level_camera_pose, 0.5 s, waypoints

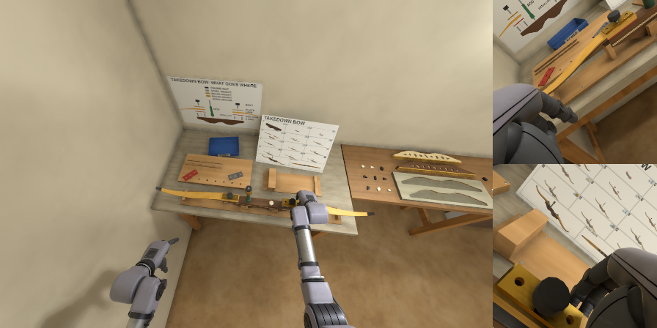R 262 855 301, 0 100 0, 13 0 99, 33, tips 15 23 124, 23 71 125, 5 71 125, -12 43 56, -28 40 51. L -315 820 75, 1 100 0, -9 0 -100, 71, tips 15 12 123, 26 -105 125, 5 -43 75, -11 -40 66, -27 -37 59. Base. Head 0 58. Camera 968, 0 85 53, 100 0 0
R566714325500600500513500599033t500500500i500500500m500500500r500500500l500500500 L421705269501600500491500400071t500500500i500500500m500500500r500500500l500500500 B500500500 E500500

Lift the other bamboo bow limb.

R568694323500600501504499600018t502520495i499490498m500490497 Lr500500499l500499499
